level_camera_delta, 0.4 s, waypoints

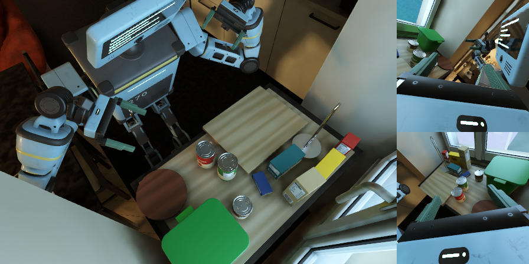R -207 528 329, 86 50 -12, -15 2 -99, 110. L 45 480 660, -46 7 -89, -82 -42 39, 110. Camera 872, -5 86 51, 100 6 0

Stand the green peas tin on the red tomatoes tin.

R516514501501502504500
